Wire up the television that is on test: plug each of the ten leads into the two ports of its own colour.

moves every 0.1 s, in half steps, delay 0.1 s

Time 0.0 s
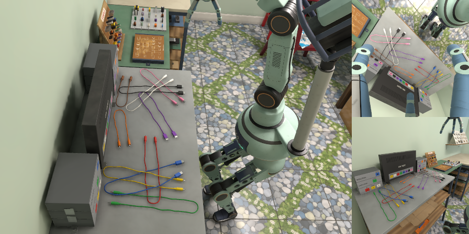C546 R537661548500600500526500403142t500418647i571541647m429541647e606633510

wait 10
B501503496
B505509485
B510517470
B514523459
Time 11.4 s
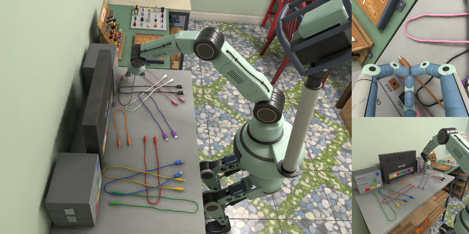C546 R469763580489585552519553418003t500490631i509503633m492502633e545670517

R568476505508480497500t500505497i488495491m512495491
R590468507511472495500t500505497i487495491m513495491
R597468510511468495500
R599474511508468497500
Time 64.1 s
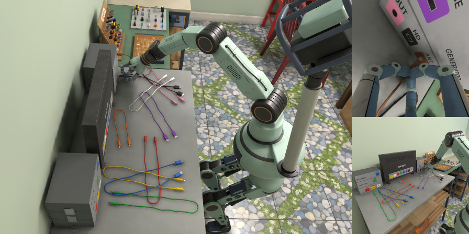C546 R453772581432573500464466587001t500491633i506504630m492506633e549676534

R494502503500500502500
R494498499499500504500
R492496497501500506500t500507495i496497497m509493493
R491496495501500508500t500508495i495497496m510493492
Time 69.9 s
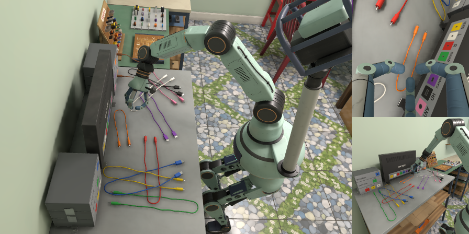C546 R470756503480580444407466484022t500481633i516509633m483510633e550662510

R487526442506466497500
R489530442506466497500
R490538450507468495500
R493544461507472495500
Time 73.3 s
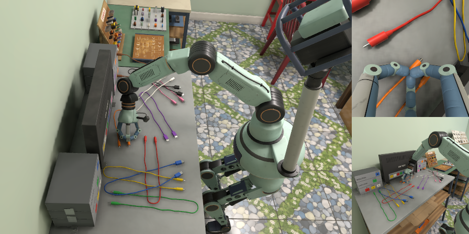C546 R468777477504585447416474452002t500490633i506503629m492506633e537676500

R500486500
R500478500
R502474500i500500501
R506468501
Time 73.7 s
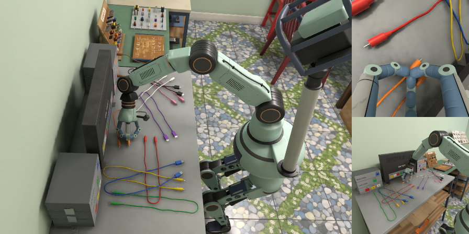C546 R468773476503585447417473452003t500490632i507504629m492506633e539673500

R508464501
R512460500
R514460500
R508476501
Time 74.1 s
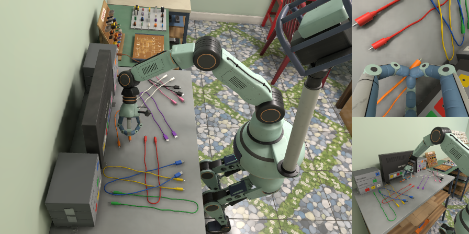C546 R471765477503585447417473452002t500490632i507504630m492506633e543668500

R502492500
hold
hold
R517488528498514498500i499500500m504496496
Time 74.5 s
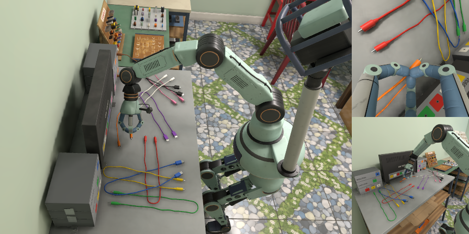C546 R471763477504585447417474452002t500490632i507504630m492506633e543667500

R533476561496526498500t500505496i497498498m507494494
R544476580497530496500t500506496i496498498
R547484587499532494500
R547490591499534494500m508494494
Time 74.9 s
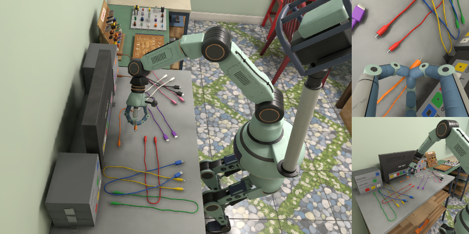C546 R478759490495584446408475469002t500490632i506503629m492506633e552659506

R547492589501532494500
R549494591501534494500
R547496589501534496500t500507496i496498498m508493493
R547496591500534498500t500506496
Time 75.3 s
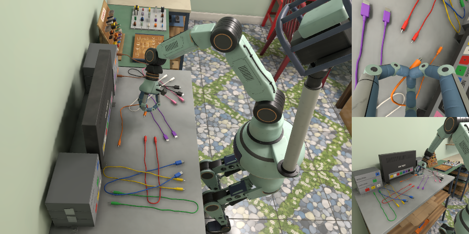C546 R490758513483584448402479497001t500491632i506503630m492506633e560653512

R545496588500534498500t500507496
R543496588501534496500
R539498586500534498500
R539500586502534500500
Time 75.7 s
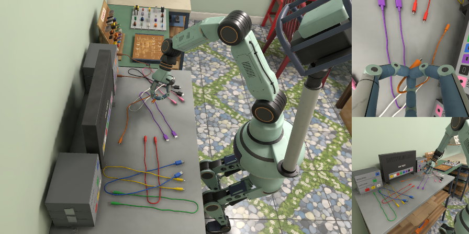C546 R497757530473584453404480520001t500491633i506503630m492507633e567650517

R539500586502536500500
R536500583502536500500m508493493
R534500585502536500500
R530502584502534502500
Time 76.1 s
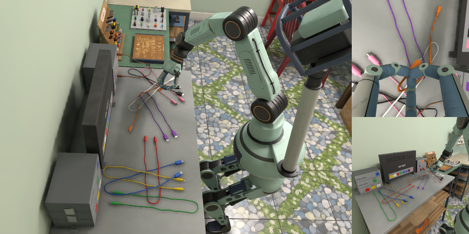C546 R505757549460584463413479545001t500491633i506503630m492507633e572648522

R523504586503534504500
R517504587503534504500
R509504584503534504500i495497497m509493493
R493508584503536506500i496497497m508493493
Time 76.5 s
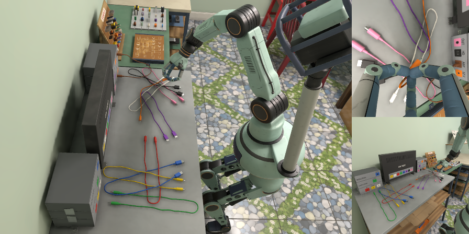C546 R509757569450583476428476566001t500491633i506503630m492507633e574650528

R477512582503534508500i495497497m509493493
R453516571505530511500t500508495i494497496m510492492
R430520558504526513500t500509494i493496495m511492490
R416524542502520512500m512491490
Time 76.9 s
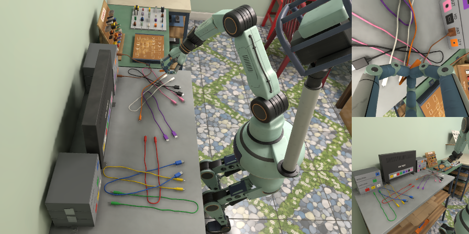C546 R502760586440579490448470580001t500491633i505503630m492507634e570656535

R408528529502514512500
R405532516501510510500
R406534506501508508500
R409528501501506506500
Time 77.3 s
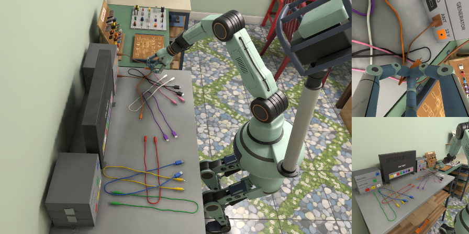C546 R482767592434575497459467585001t500491633i506503630m493507634e561667540

R410518497
R418510496
R426506497
R444504497i494496496m510492491
